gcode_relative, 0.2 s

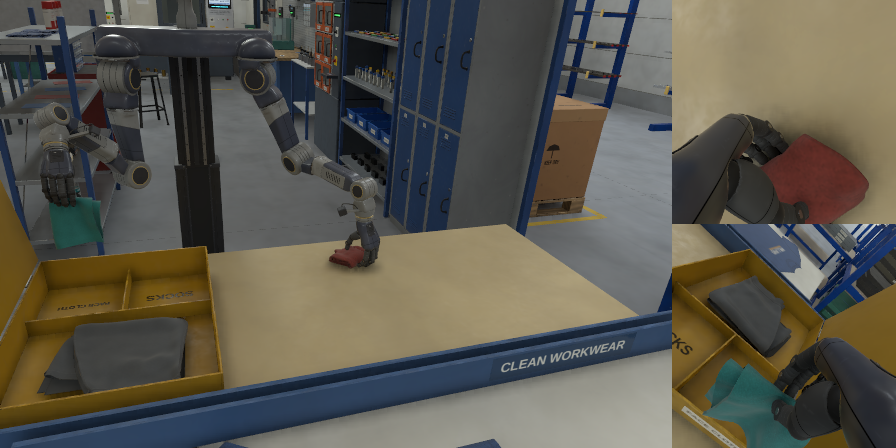R 344 -347 282, 5 1 -100, 99 14 5, 6, tips 14 39 123, 21 60 125, 4 61 125, -13 56 122, -28 57 109. L 370 478 33, -45 -24 -86, -75 -41 52, 59, tips 15 -11 124, 21 -83 125, 4 -85 125, -12 -84 121, -27 -85 109. Base. Camera 1746 -30 809, -87 28 -41, 29 96 4

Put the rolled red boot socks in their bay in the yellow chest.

T1 G91 G1 X0.0 Y0.0 Z0.0 A0.0 B0.0 C0.0 S0.0
T2 G91 G1 X-1.3 Y-0.3 Z-0.4 A-1.0 B1.2 C0.0 S54.2
T2 M100 (thumb) 0.1 -1.2 0.0
T2 M100 (index) 0.0 0.5 0.0
T2 M100 (middle) 0.0 2.6 0.0
T2 M100 (ring) 0.0 3.5 0.0
T2 M100 (little) -0.2 2.8 0.0
